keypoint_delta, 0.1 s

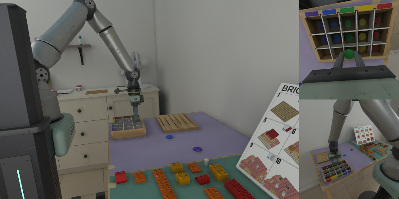R -90 305 1025, 0 100 0, -15 0 99, 33. Base. Camera 369, -1 21 98, 100 6 0

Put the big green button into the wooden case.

R500511504499500506500499497 B500500500
